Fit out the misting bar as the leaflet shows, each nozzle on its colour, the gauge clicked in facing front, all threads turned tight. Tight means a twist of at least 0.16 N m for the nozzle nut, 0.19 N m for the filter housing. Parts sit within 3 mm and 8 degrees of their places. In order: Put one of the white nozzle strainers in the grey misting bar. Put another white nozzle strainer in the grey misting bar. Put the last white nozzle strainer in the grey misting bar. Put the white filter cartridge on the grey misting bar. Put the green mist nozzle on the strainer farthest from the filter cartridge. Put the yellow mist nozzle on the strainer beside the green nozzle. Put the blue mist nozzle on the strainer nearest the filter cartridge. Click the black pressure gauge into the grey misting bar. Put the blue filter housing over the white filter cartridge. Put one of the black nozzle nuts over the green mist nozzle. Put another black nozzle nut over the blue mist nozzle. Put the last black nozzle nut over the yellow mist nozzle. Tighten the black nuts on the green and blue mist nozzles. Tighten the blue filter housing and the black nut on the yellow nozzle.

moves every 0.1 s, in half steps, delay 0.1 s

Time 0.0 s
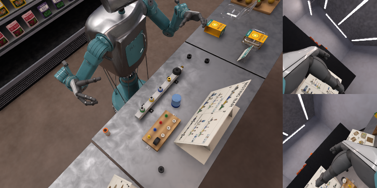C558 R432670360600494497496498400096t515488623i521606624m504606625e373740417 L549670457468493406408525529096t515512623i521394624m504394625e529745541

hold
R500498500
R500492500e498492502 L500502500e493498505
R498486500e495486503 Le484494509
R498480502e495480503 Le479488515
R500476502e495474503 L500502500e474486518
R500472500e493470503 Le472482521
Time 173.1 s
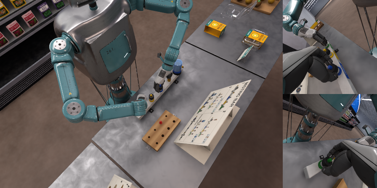C558 R476743374499600500508500600037t515521624i521572625m504573625e410675336 L504743409501600501552499586037t515480624i521428625m504427625e540666489

R500500500500432500500 L500500498498432500500e480580541
R500500498500420500500 L502502498498418498500
R500500498498408500500e577488536 L502500498498404498500
R500502500498398500500 L503498496498396500500
R500500498500394500500e570482543 L503498496498394500500
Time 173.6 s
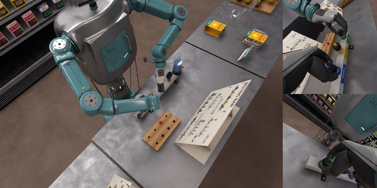C558 R476743374500600500438500578037t515521624i521572625m504573625e427674343 L504743408500600501480499598037t515480624i521428625m504427625e535684496

R500500498500394500500 L502500498498392498500
R500500498500396500500 L500500498500394498500e453550423
R500502500500428500500 L498500500500428498500
L498500500500470498500
R502500502498496500500
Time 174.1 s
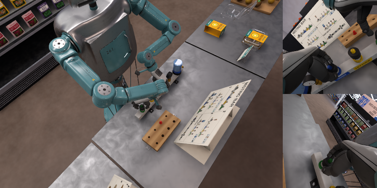C558 R476743373500600500400499509037t515521624i521572625m504573625e440671352 L504742408500600499415501553037t515480624i521428625m504427625e525698483

hold
R500500500m500499500 Lt500499500i500501500m500502500
Rt500504500i500496500m500495500 Lt500495500i500504500m500505500
L502500500502502500500m500505500
R500500502500502500500m500495500 Lt500496500i500504500m500505500
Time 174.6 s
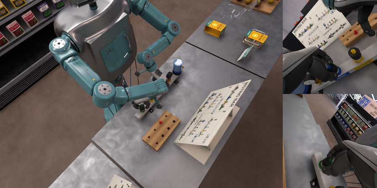C558 R476743373500600499400500509033t515523624i521570625m504570625e441670353 L504743408501600500415501552032t515477624i521430625m504430625e524699482

Rt500503500i500496500m500495500 L502500500500502500500t500496500i500504500m500505500
R500500500500502500500m501500500 L502500498500502500500t500501500i500504500m500501500
R500500500t500503501i500501501m500501500 L502500500500502500500i500502500
R500500500500502500500t500501500i500499500m500498499 L500502500500502500500t500496499m500502499
R500500500500506500500t500505499i500497499m500496499 L500502500500506500500t501490498i500503499m500504499
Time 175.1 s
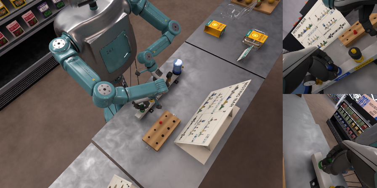C558 R476743374500600499401500510028t515525625i521568626m504568625e441671353 L505743408500600500416500554028t515477624i521434625m504433626e525698482

R498502502500538498500t500502499m500497499 L500500500500538500500m500503499
R500502502500578498500t500504499e470508476 L500500500500578500500m500503499e543456554
R500500502500600500500t501505499 L500502500502600500500t500491498i500504499
R500500500500606500500t501506499m500499500 L500500502502606502500t499490498m500503499
R500500500502604500500t501507499i499496499m500498500e432508457 L500500502500606502500t499489498i500505499e537430543
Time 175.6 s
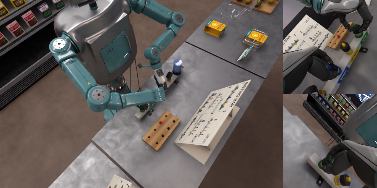C558 R476743374500600499422501563026t515526624i522567625m504566625e435672348 L504743408501600501458499591025t516475624i521434625m504434625e531691491

R500500500502602500500i499495499 L500502502500604502500m500504499
R500500502500592500500 L500500502500594502500e528420491
R500500500500580500500 L502500500500582502500
R500500500500572498500t502507499i500496500e437496475 L504500501500574502500
R500500500500572498500i500496499 L504500499500570502500
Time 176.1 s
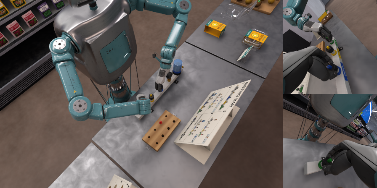C558 R476743374499600499496501600025t515526624i521567625m504566625e416674338 L504743409501600501541499591025t516474624i521434625m504434625e539672494

R502500500500572500500 L502502498502572500500
R502502500502572500500 L502500498500574500500
R500502500500574500500e450482485 L500500498500576502500e488518455
R500500500500576500500 L500500500500576502500t497491497i499506498
R500502500500576500500t501508498e459494493 L500500498500578500500
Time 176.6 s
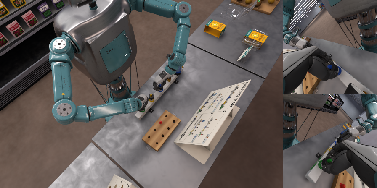C558 R476743374499600499559502580025t515526624i522567625m504566625e401671333 L504743409500600500589500546025t517474624i522433625m504434625e538671484

R500502502502576498500t502509498i499495499e455526502 L500500498500578500500
R502500502502576498500t502510497i499494498m500497499e453556512 L500500498502578500500
R502502502500580500500i499494499e459578525 L500500498502582498500
R502502500500592500500i500495499 L500500498500592498500
R502500498500604500500 L500500498500602498500
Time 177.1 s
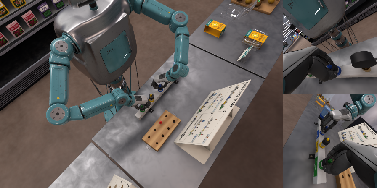C558 R476743374499600499598501522025t514526624i521566625m504565625e390680335 L505743409500600500597500475025t516474624i521433625m504434625e532673467

R502500498498608498500 L500500498500608498500e451488420
R502500498498610498500 L500500498502608498500
R502500498500610500500 L500500498502608498500
R502500498500596500500e570554549 L500498498502596500500e466486461
R502500498498556502500 L500498500500556500500t497491498m501504498
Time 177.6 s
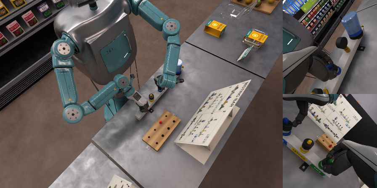C558 R476743374500600501573500432025t515526624i521566625m504565625e397699346 L505743409500600500535500406025t516474624i521433625m504434625e521671449

R500500500498520502500 L500500500500520498500
hold
Rt504509499m500498500
Rt502505499i499497499m500499500 L498498500t499494499i500504499m500503499
R502500498t500501500i500499500 Lt500499500i500501500m500501500
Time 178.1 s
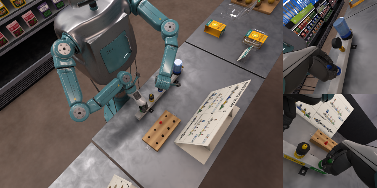C558 R476743374500600500561500421025t515526624i521566625m504565625e402702349 L505743409500600500519500402025t514474624i521434625m504434625e519670446

R502500498500498502500t499499500i500501500m500501500 L498498500500498500500t500501500i500499500m500499500
Rt500499500i500502500m500502500 L496498499t500501500i500498500m500498500
R500500500502486502500t500499500i500503500m500503500 L496500499500484500500t500502500i500498500m500498500
R500500500502446500500t500498500i500503500m500503500 L498500500498446500500t500502500i500497500m500497500
R500502500500410500500t500497500i500503500m500503500e440444451 L500500500498412500500t500503500e528510535
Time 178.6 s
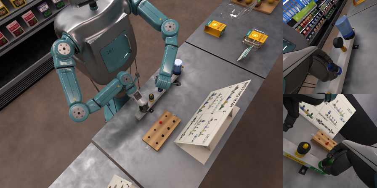C558 R476743374499600500568501427030t514523624i521569625m504568626e402701349 L504743409500600500529500404030t515477624i521431625m504431625e519670447

R498502500500396500500 L500500502500396500500t500501500
R498500502502394500500m500502500 L500502502500394500500t500501500i500498500m500497500
R498500502502394500500t501500500i500501500m500503500 L502502502500396500500e548508574
R500500500502398500500i500501500e500422464 L500500500500400502500
R500498500504410501500i500501500e526412466 L500498500500410502500
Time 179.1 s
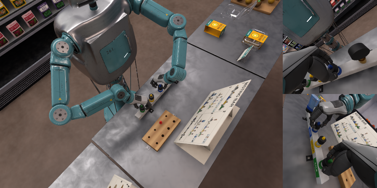C558 R476744375498600499599502513036t515521624i521572625m504572626e390686337 L504743409501600500594499467035t515478624i521428625m504427625e529673461

R500496498502420500500i500501500e539420476 L500500500500422500500
R499498496502426500500 L500500500498426500500
R501500496502426500500 L500500500498426500500
R500500498502424500500e544494504 L500500500500424502500e520488560
R500498502502426498500 L500500500500426502500
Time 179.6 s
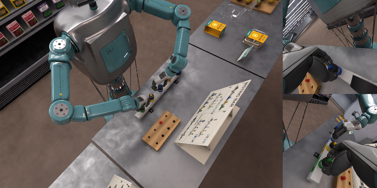C558 R476744374499600499566501576037t515521624i521573625m504573626e398671333 L504743408501600500592499539036t515478624i521428625m504427625e537673480

R500498502502430498500 L500500500500430500500e514466535
R500500502500432500500 L498500500500434500500
R500500500500434500500 L498500500500436500500e508482526
R500502500500434500500 L498500502500436502500e500522535
R500500500500434500500 L498500500498434502500e490558543
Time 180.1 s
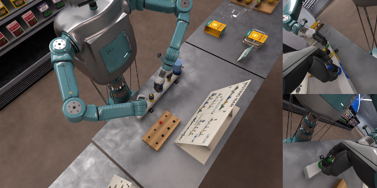C558 R476743374499600500508500600037t515521624i521573625m504573626e411673336 L504743409501600501552499585036t515478624i521428625m504427625e540666489

R500498500500432500500 L500500498498430500500e480580541
R500500498500422500500 L502500498500418498500
R500502498500408500500e577494538 L505500497500406498500
R500502500498398500500 L505498495498396500500
R500500500498394500500 L503500496498392500500
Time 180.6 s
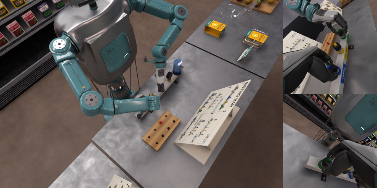C558 R476743374500600501438499579037t515521624i521573625m504573626e428673343 L504743408500600501480499598036t515478624i521428625m504427625e536684496

R500500500500394500500e557486543 L500500498498392498500
R500500498500396502500 L500500500500396498500e453550425
R500500498500430502500 L500500500500428498500
R500500500500472500500 L498500500500470498500
L500500500
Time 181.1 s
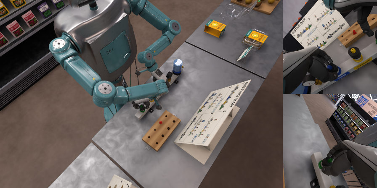C558 R476743374499600500401499510037t515521624i521573625m504573626e441670353 L504743408500600499415500553036t515478624i521428625m504427625e525698483

hold
R500502500500500500500
hold
Rt500504500i500496500m500495500 Lt500496500i500503500m500505500
R500500502500502500500t500505500m500494500 Lt500495500i500504500
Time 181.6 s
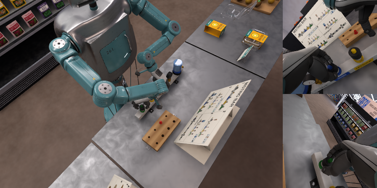C558 R476743373499600500400499509036t515521624i521573625m504573626e441670353 L504743408500600500415500552036t515478624i521428625m504427625e525699482

Ri500496500m500494500 L500500498m500505500
Rt500504500i500496500m500494500 L500500498502502500500t500496500i500504500m500505500
R500500500500502500500t500499500i500496500m500494500 Lt501501500i500504500m500505500
Rt500501500i500499500m500499499 L502502498500502500500i500504500m500501500
R500502500498518498500t500506498i500498499m501499498 L500502500500518500500t501497499i499500500m500501499
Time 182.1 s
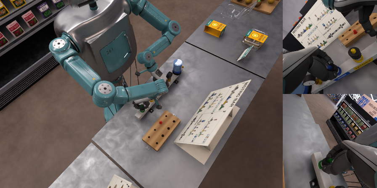C558 R476743374499600500401499511027t515524625i521567626m504565626e441670353 L504743408500600501415500553027t515476624i521433625m504434626e525698482

R500502500498558498500t501511498i499496499m501498498 L500502500500558500500t501491499i500501500m500501499
R500500500500592500500t501511498i499495499m500496499e463510471 L500502500500592500500t500488498i500503499m500503499e548446563
R500500500500604500500 L500500502500606500500i500505499
R500500500500606500500i500495499m500495499 L502500502500606502500m500504499
R500500502500604498500e427506454 L502502502502604502500t498490498
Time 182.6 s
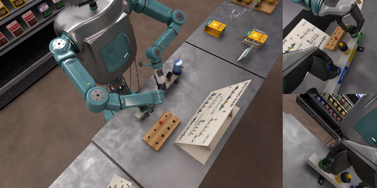C558 R476743374500600499429501570025t515526624i521567625m504566625e434672347 L504743408501600501467499594024t517474624i521434625m504434625e533689492

R500502502500598498500 L502502500500600502500e532420502
R500500500502584500500 L502500500500586502500t497491498
R500500500502574500500 L504500501500574502500
R500500500500570500500 L504500499500570500500
R500500500500570500500e443490480 L505500497500570500500
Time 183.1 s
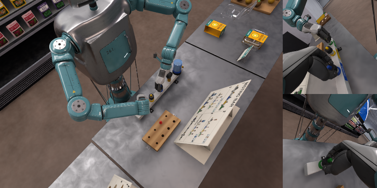C558 R476744374500600499502501600025t515526624i521567625m504566626e415673337 L504743409500600501546499589024t516474624i521435625m504434625e540671493

R502502500500570498500 L505500497500570500500e494498462
R502500500500570498500 L505500497500572502500
R502500500500570500500 L503500496500572502500t496490497
R502502500500570500500 L503500496500572502500e485514447
R500502500502572500500 L503500496500572500500
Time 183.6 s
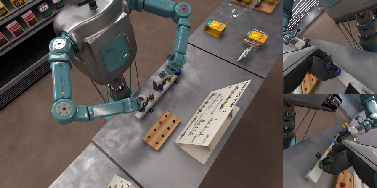C558 R476744374499600499562501579025t515525624i521567625m504565626e401670333 L504743409500600501590500544024t517474624i521434625m504434625e538672484

R500502502502570500500e464516500 L501500494500572500500
R502502502502570500500e458550509 L501500494500572500500t495491498
R502502500500576500500t503511498m500497499e458576521 L501500496500576500500
R502502500500588500500 L501500496500588500500
R502502498500602500500 L501500494500602500500
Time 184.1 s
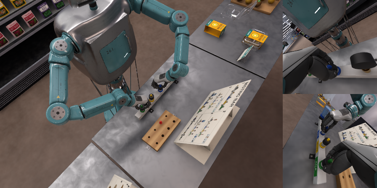C558 R476744374499600500597501523025t514525624i521566625m504566626e391677334 L505743409500600500597500477024t516473624i521434625m504434626e533673468

R503502496498608498500 L499500494500608500500e448490414
R503502496498610498500 L499500496500608500500
R503502496498610500500 L497500495500608500500
R500500498500600500500 L497498495502598500500e463484455
R500500498498560500500 L497500495502560500500
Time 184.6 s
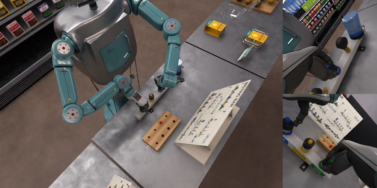C558 R476744374500600500574500433025t515525625i521566625m504566626e398696344 L505743409500600500537500407024t516473624i521434625m504433626e521671449

R500500498498522502500 L496500497500522498500
Lt496492498i500505498m501506498
L496500499500502500500
Rt503510497i500497499
Rt503511497m500496498
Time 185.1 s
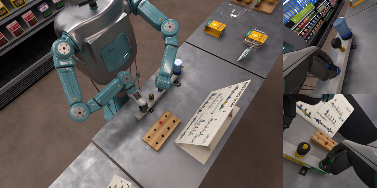C558 R476744374500600500561500421025t515526625i521566625m504566626e403701349 L505743409500600500520500402024t514473624i521434625m504433626e519669446

Rt502508498m500497499 L494498497t497494498i500503499m500504498
Rt500502500i500499500m500499500 Lt499498500i500501500m500501500
R500500498t499499500i500501500m500501500 L492498499500498502500t500501500i500499500m500499500
R500500498500498502500t500499500i500502500m500502500 Lt500502500i500499500m500499500
R498502498502488502500t500499500i500502500m500503500 L494500499500488500500t500502500i500499500m500498500
